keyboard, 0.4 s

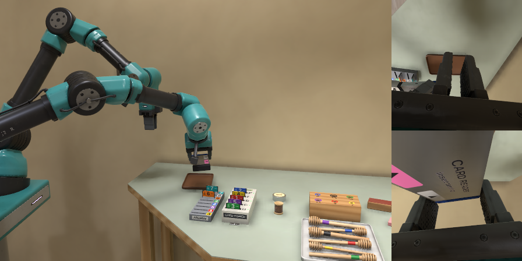R 9 374 1373, 5 81 59, -100 7 0, 61. L -183 281 1470, 1 100 -1, 27 0 96, 15. Camera 1298, 0 20 98, 100 2 0

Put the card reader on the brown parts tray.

R> a3 f22 w76 k1 e4 j1 x10 L> a36 r20 w45
